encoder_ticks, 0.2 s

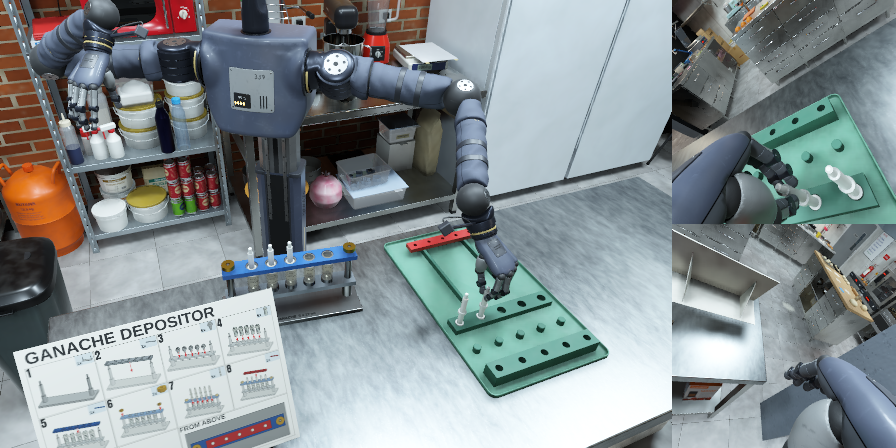R joints 87 73 -43 137 -92 104 -120, 379 -270 402, 0 0 -100, 100 0 0, 96, tips 15 -12 123, 21 106 124, 4 106 125, -13 107 122, -28 104 102. L joints 51 87 -73 83 55 -45 63, 472 657 99, 0 0 -100, -69 -72 0, 5, tips 15 -36 124, 23 -56 126, 7 -56 125, -10 -40 63, -21 -40 56. Torso joints 828. Base. Camera 1350 443 914, -79 -13 -60, -18 98 2
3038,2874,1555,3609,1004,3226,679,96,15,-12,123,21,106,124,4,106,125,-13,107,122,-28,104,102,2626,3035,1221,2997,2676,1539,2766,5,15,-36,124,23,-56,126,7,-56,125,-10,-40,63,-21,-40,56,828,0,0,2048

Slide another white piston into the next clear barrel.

3038,2874,1555,3609,1004,3226,679,96,15,-12,123,21,106,124,4,106,125,-13,107,122,-28,104,102,2626,3035,1221,2997,2676,1539,2766,0,16,-50,119,22,-48,122,6,-48,121,-10,-40,59,-21,-40,54,828,0,0,2048
